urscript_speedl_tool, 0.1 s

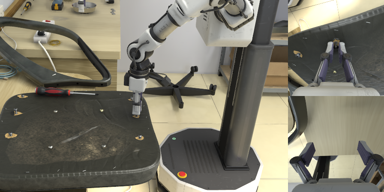R -274 528 1795, 0 100 0, -6 0 100, 96. L 11 663 1098, -1 100 0, -19 -1 -98, 12. Camera 767, 3 49 87, 100 -5 0

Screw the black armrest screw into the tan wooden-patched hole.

speedl(in_tool([0.000, 0.000, 0.000, 0.00, 0.00, 0.00]), a=5) # right
rq_move(0) # right
speedl(in_tool([0.000, 0.000, 0.000, 0.00, 0.00, 0.00]), a=5) # left
rq_move(234) # left
